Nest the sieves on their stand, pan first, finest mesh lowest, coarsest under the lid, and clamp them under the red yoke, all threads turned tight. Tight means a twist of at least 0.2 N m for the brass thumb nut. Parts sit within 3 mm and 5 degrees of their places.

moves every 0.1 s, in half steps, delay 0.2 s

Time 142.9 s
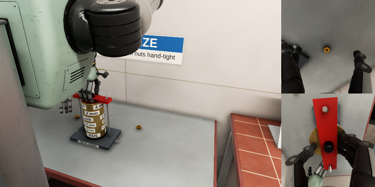C526 R444600456501600499468499405055t500462646i523535646m500535646r477535646e508495443 L395636497500600500474500596126t500576645i523401633m500426646r477398629e340519479

R501486497 Li500497498
hold
Li500496496
hold
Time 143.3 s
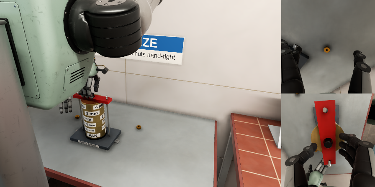C526 R444597455501600498468499405054t500463645i523535646m500535646r477535646e508493443 L395636496500600500474500596126t500576645i523401632m500426646r477398629e340519479

Ri500501500
Rt500495502i500511502m500506502r500511502
Rt500484504i500531501m500518503r500532501
Rt500469502i500546495m500530501r500546495
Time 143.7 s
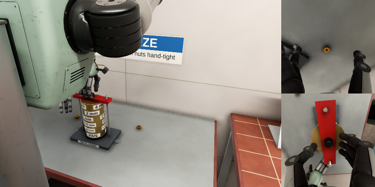C526 R444597455501600498468499405055t500463645i523536647m500535646r477535646e508493443 L395636497500600500474500596126t500576645i523398629m500426646r477398629e340519479

Rt500470499i500548487m500531498r500548487
Rt500475496i500536483m500522497r500537482
Rt500487497i500520486r500518489
Rt500493498i500509492r500510492
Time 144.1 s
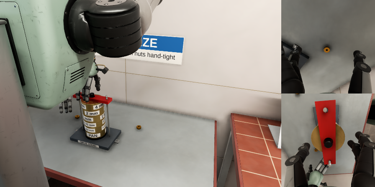C526 R444597455501600498468499405121t500431647i523593637m500570647r477592638e508493443 L395636496500600500474500596126t500576645i523398629m500426646r477398629e340519479

hold
R503494496t500501500m500498500 L505498497500502500500t500498500m500502500
R503472496t500505500i500506495m500495500 L523500502500512500500t500495500m500506500
R509450500t500509500m500492500r500501499 L542504508500522500500t500492500m500509500
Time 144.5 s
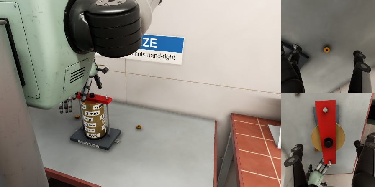C526 R444597455501600498468499405126t500425645i523597634m500574647r477601630e508493442 L395636496500600500474500596126t500576645i523398629m500426646r477398629e340519480

R533438508t500510500m500490500 L552520510500530500500t500490500m500510500
R560438517500496500500t500510500m500490500 L549536509500532500500t500490500m500510500
R582468524500484500500t500508500m500490500 L530542503500528500500t500491500m500510500
R590502528500472500500t500506499m500490499 L513538500500522500500t500493499m500510500e518536500
